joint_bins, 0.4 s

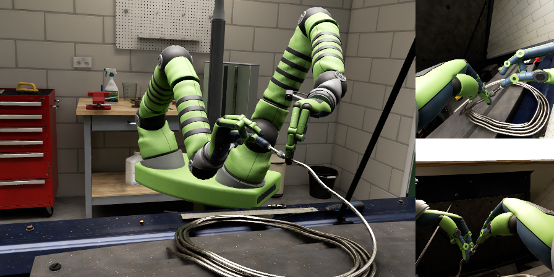R joints -58 65 -13 90 0 -85 34, 546 421 191, 34 94 8, 42 -22 88, 1, tips 15 28 146, 15 55 144, 6 32 81. L joints 15 -10 -17 124 -86 -22 59, 544 486 165, 54 -7 -84, -84 -9 -53, 0, tips 14 -33 146, 14 -50 144, 7 -36 66. Torso joints 439. Camera 1301 707 368, -86 -47 -22, -49 87 5

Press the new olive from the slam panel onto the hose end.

128 129 128 126 128 129 128 11 128 127 127 128 128 128 128 128 128 128 128 128 128 128 128 128 1 128 128 128 128 128 128 128 128 128 128
